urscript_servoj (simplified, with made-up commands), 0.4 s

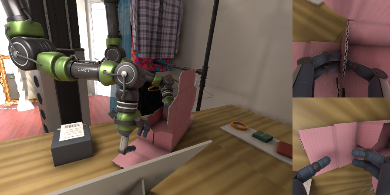R joints -20 8 82 -16 -90 -74, 494 -41 868, 2 42 -91, -11 90 41, 42, tips 0 -31 129, 12 29 131, -12 29 130. L joints 28 -4 74 61 -72 27, 511 292 817, 66 -4 -75, 2 -100 6, 0, tips 0 8 129, 12 -7 129, -12 -8 129. Torso joints 768. Base. Camera 755 -370 1174, -55 77 -32, 80 60 4
right: servoj([-0.3575, 0.1321, 1.4228, -0.2765, -1.5689, -1.2912])
right: rq_move(169)
right: set_thumb([0.000, -0.031, 0.129])
right: set_index([0.012, 0.029, 0.131])
right: set_middle([-0.012, 0.029, 0.130])
left: servoj([0.4903, -0.0717, 1.2932, 1.0708, -1.2513, 0.4637])
left: rq_move(255)
left: set_thumb([0.000, 0.008, 0.129])
left: set_index([0.012, -0.007, 0.129])
left: set_middle([-0.012, -0.008, 0.129])
set_torso([0.768])
set_base([0.000, 0.000, 0.0000])

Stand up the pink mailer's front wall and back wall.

right: servoj([-0.1330, 0.0659, 1.4039, -0.1143, -1.3373, -1.4885])
right: set_index([0.012, 0.029, 0.130])
left: servoj([0.4936, -0.0668, 1.2676, 1.0878, -1.2443, 0.4343])
left: set_thumb([0.000, -0.006, 0.119])
left: set_index([0.012, 0.004, 0.121])
left: set_middle([-0.012, 0.001, 0.125])
set_base([0.000, 0.000, -0.0001])
